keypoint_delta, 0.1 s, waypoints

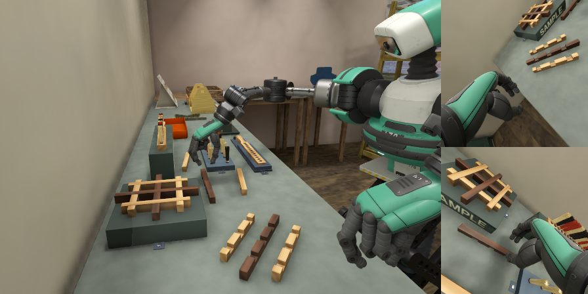R -52 312 812, 0 100 0, -98 0 -18, 29, tips 15 25 124, 24 69 125, 7 69 126, -10 41 66, -21 39 60. L 213 266 310, 0 100 0, 99 0 -14, 27, tips 15 -26 124, 23 -68 126, 6 -67 125, -10 -40 66, -21 -39 60. Base. Camera 396, 0 31 95, 100 1 0

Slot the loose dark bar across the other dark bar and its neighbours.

R498514502496501500505501501t499501500i500500500m500500500r500500500l500500500 L500500500505501500496501501t499501500i500500500m500500500r500499499l499500499 B500500500
